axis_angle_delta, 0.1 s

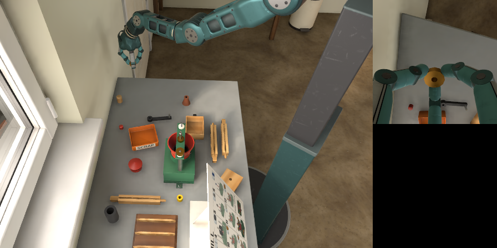R 669 25 149, 0 -1 -100, -94 -34 0, 23, tips 0 -19 152, 17 10 152, -18 11 152. Base. Camera -144 760 1042, 36 -52 -78, -80 -59 3

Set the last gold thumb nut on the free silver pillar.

position: -0.4 0.0 0.4; rotation: -0.03 -1.00 0.01 0.3; gripper: 0.9; thumb: 0.0 1.0 -0.4; index: -1.2 -0.6 -0.6; middle: 1.3 -0.7 -0.6
base: -3.2 0.0 0.5
